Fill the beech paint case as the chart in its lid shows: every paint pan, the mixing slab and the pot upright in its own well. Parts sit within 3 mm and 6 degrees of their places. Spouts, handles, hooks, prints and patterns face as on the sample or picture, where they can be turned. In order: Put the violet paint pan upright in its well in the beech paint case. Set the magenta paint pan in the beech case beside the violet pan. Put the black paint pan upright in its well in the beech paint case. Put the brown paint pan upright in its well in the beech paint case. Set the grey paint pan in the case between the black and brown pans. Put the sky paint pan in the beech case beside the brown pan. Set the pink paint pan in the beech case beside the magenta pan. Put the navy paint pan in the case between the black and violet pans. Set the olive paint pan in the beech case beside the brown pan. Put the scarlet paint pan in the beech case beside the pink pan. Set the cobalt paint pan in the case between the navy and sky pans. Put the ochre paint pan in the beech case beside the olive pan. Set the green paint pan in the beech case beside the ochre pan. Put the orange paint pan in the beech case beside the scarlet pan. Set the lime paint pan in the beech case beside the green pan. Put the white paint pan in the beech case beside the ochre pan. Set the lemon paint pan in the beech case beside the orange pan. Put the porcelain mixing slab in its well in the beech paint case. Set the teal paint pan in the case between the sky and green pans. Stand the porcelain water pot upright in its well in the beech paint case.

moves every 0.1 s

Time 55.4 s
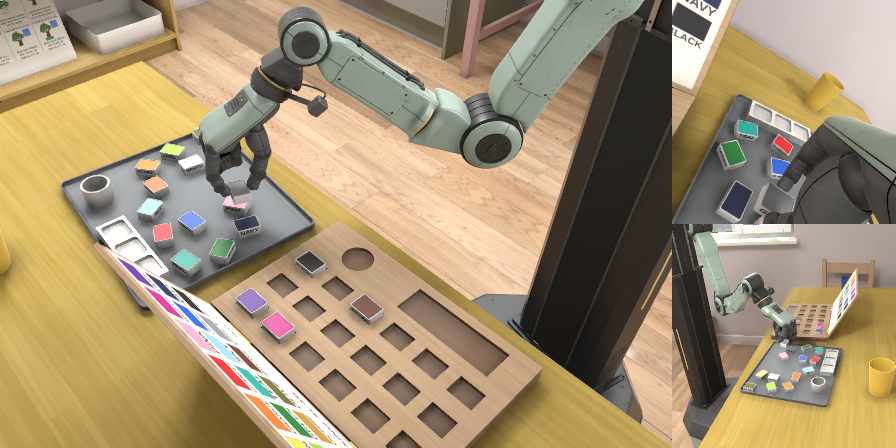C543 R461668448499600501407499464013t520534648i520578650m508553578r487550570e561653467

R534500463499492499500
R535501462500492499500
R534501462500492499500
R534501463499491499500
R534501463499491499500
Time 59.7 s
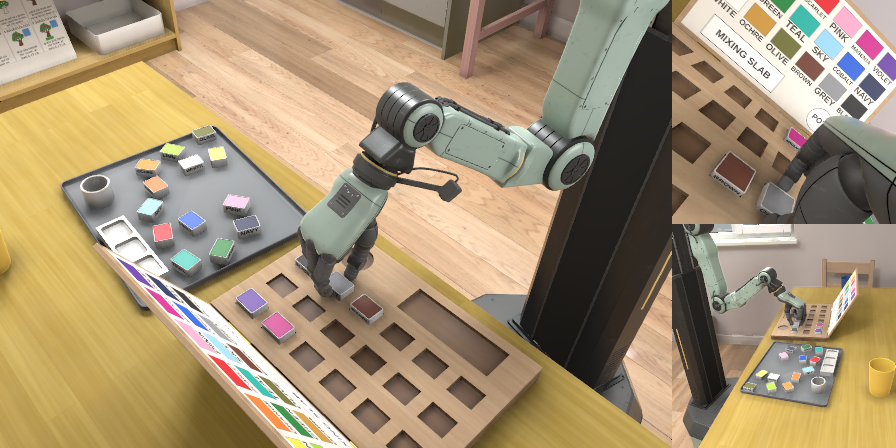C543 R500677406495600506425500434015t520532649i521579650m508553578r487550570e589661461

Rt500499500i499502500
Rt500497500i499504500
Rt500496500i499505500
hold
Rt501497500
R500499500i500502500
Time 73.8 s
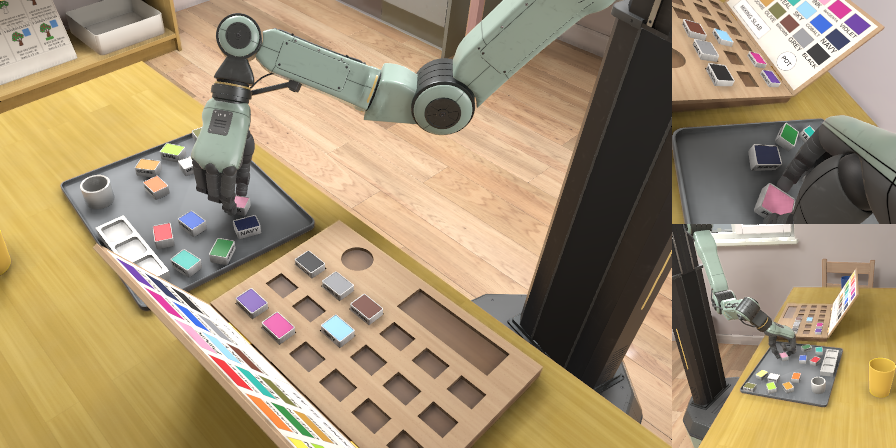C543 R457680455500600500473500404014t519533649i521578651m508552589r487548580e543643475

Rt500503499i500495499m500500499r500500499
Rt501506498i501493498m500500496r500500496
hold
R500499500t501509498i501492498m500500496r500500496
R500495500m500500496r500500497
R501489498500501500500m500500496r500500497
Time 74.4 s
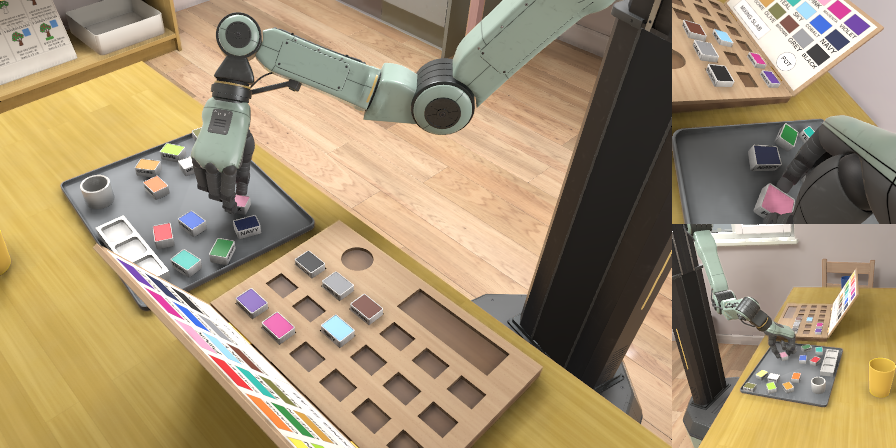C543 R457679455500600500473500404013t520533649i521577650m508553584r487549575e543643475

R504483492500503500500m500500496r500500497
R507478483500505500500t500508499m500500496r500500497
R512479470500507500500
R517484459500509500500m500501497r500501498
R520491454500509499500
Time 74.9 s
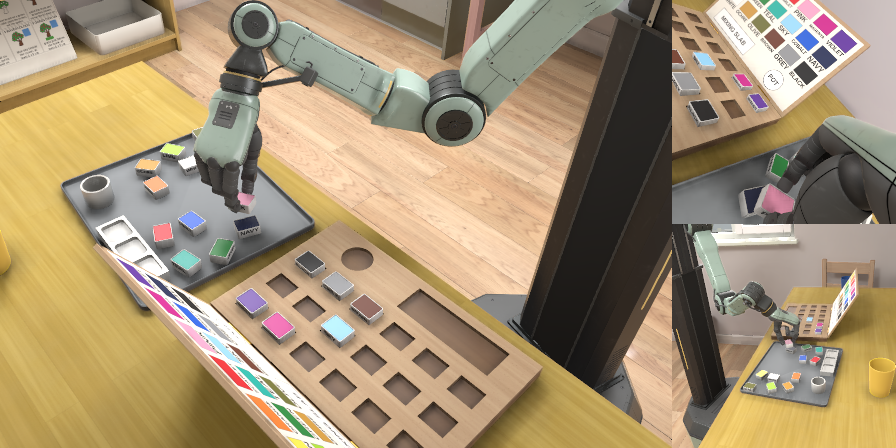C543 R462669443500600500462500407013t519533649i520577650m508553579r487549571e548646470

R520495453500509499500
R519498452500510500500t501508498r499501498
R519500452499510500500
R520500452499509500500
R520500453500509500500
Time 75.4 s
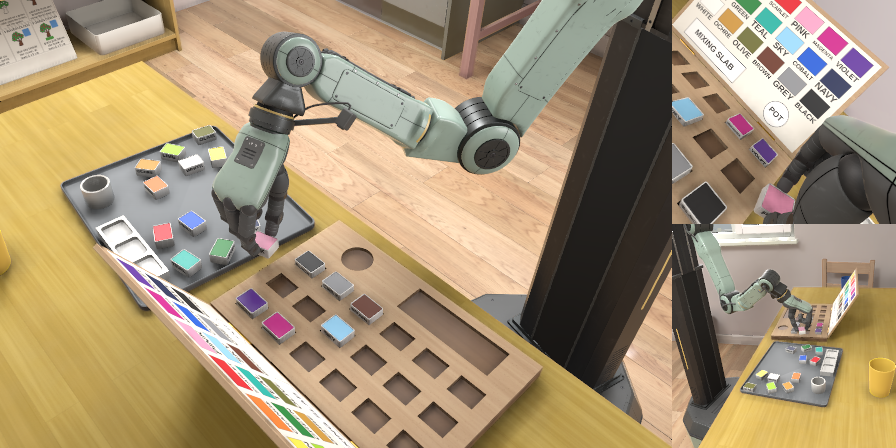C543 R473668416500600500446501416013t519533649i520577650m508554578r486550569e559652459

R520500453500509500500
R520501452499509500500
R520501452499510501500
R520502453499510501500
R519504455500509500500
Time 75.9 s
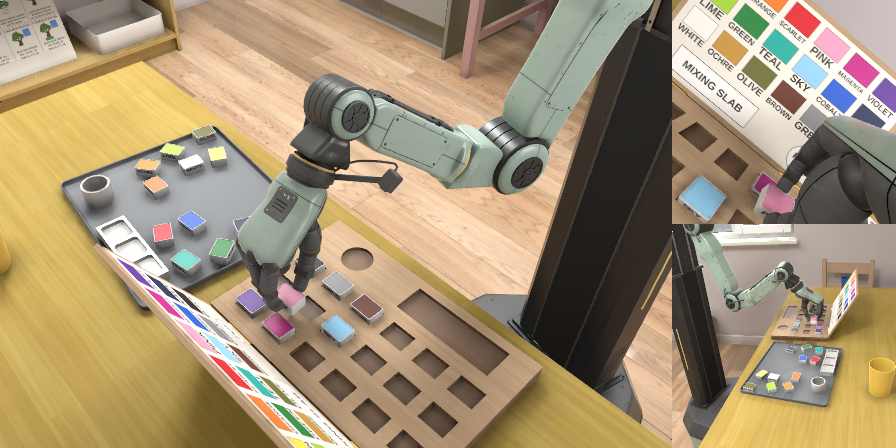C543 R484669390500600500431500428013t519533649i520577650m508554578r486550569e567654450

R517506459500508500500
R512507469499506500500
R508508480499504500500
R504507490
R502505497
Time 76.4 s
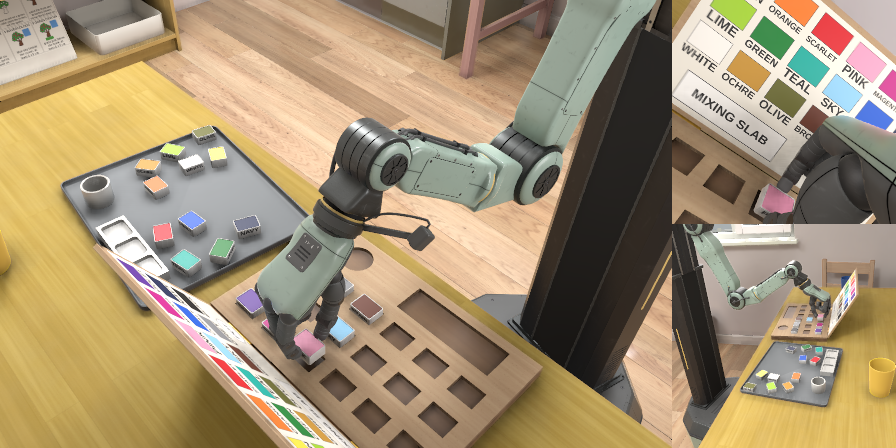C543 R490673375500600500424500435013t519533649i520577650m508554578r486550569e571654445

R500502501
hold
hold
R500500500
hold
R500502500
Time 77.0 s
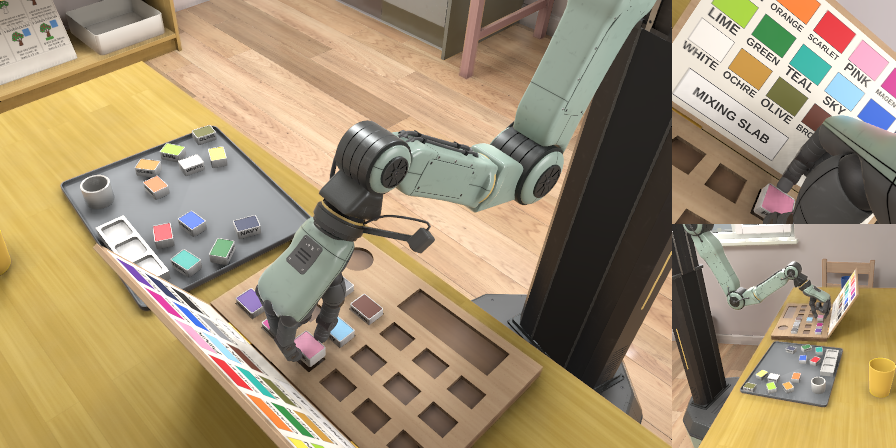C543 R490673375500600500424500435013t519533649i520577650m508554578r486550569e571654445

R499504500500501500500
R499505500
R500504500
R501505500
R500506500
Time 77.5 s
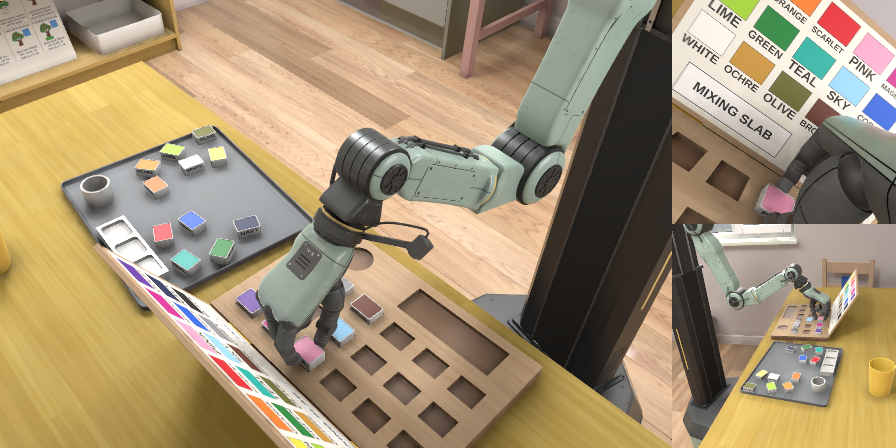C543 R490676375500600500424500435013t519533649i520577650m508554578r486550569e572655446

R500505500
hold
hold
Rt501504499i501496499
Rt500499500i500499500
Ri500501500
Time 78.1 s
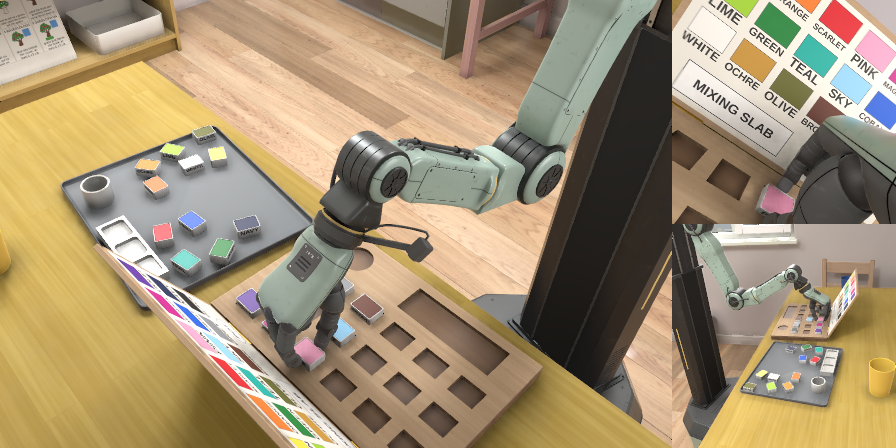C543 R490677375500600500424500435014t520532649i521577650m508554578r486550569e572655446

hold
Rt500499500i500502500
hold
Rt500495500i499507500m500500501r500500501
Rt500494500i498508500m500499506r500499505
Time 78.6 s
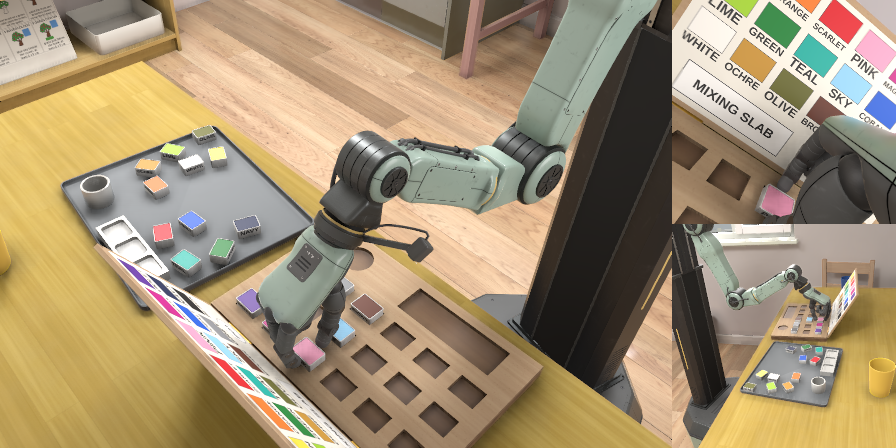C543 R490677375500600500424500435019t519529649i520581650m508554578r486550569e572655446

Ri498508500m500500505r500499506
Ri499506500m500501505r501499507
R500498500m500501504r501499506
R500494500501499500500t500501500m500500503
R498489503501496501500t500503500i500499500m499499505r500500503
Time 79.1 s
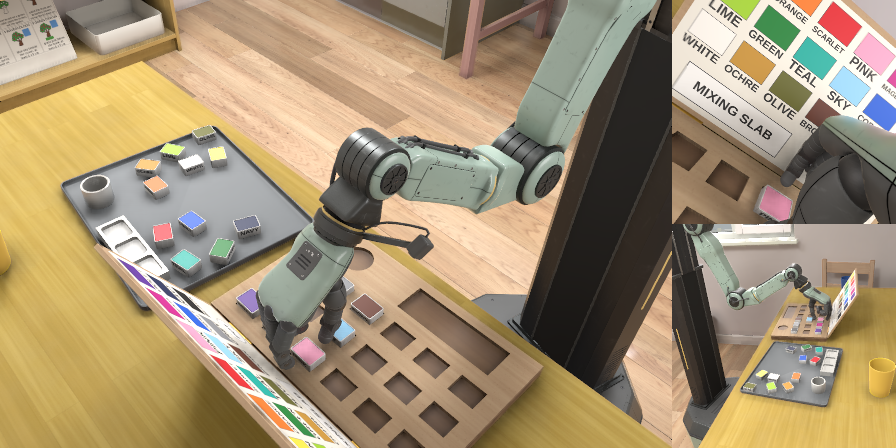C543 R490675375500600501425500434026t519526649i519588650m508554586r487548579e572655445

R496485510501492501500t501507499i501494499m500499503r499500500
R493485519502489502500t500502500i500498500m500499503r500500501
R489488527502485503500t500501500i500498500
R487492532502483503500t500498500
R487494534503482503500i500499500
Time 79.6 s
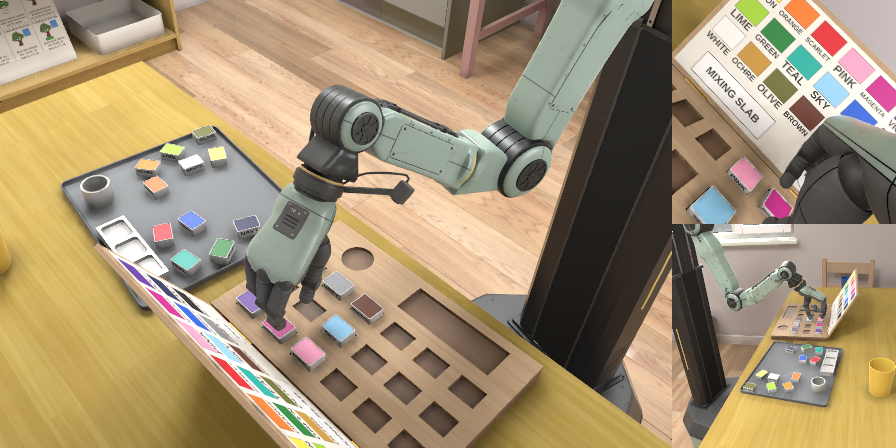C543 R484669389494600503444499417021t520529649i520585650m508552589r487548580e567654449

R487497534503483503500t500499500
R487499534502483503500
R487500534502482503500
R486500535502482503500
R486500535501483503500
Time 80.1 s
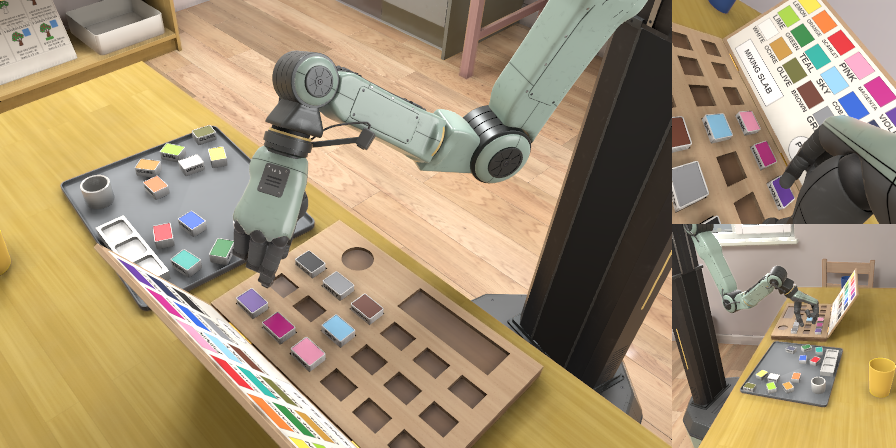C543 R478668406487599503472500404022t520528649i520585650m508552589r487548580e561652456

R487500535501483503500
R488501535501483504500
R487501535501482504500
R486503535501482504500
R486504535501483504500
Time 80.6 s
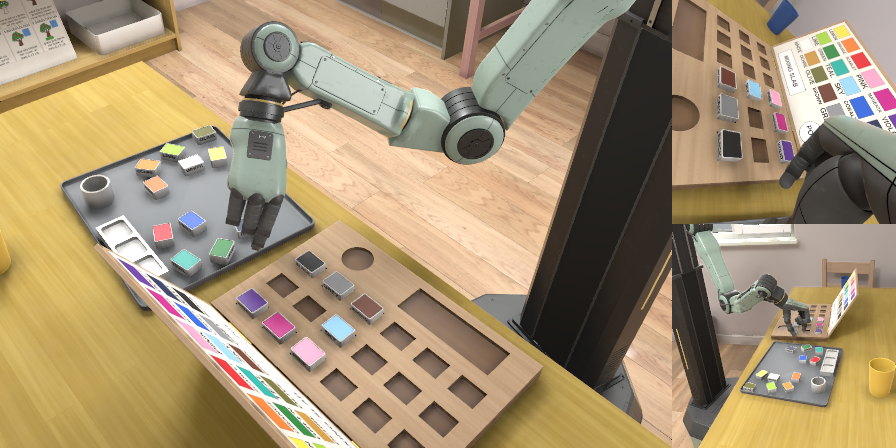C543 R469669427478598498509500400022t520528649i520585650m508552589r487548580e552649463

R487505534500484503500
R488506532500484503500
R491507526500486503500
R493508519500490502500
R495507512500493501500
